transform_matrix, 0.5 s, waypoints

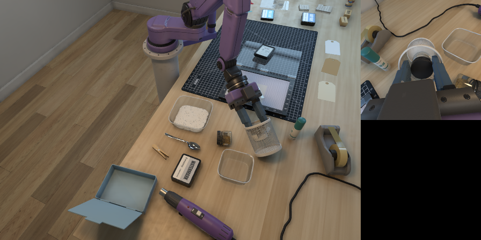R 475 153 86, 86 9 -50, 11 -99 0, 44. Camera 818 -189 683, -59 17 -79, 34 94 -6
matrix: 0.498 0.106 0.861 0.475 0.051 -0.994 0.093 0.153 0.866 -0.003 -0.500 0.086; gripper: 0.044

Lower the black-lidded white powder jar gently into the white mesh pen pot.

matrix: 0.437 0.109 0.893 0.466 0.051 -0.994 0.096 0.152 0.898 0.004 -0.440 0.076; gripper: 0.034
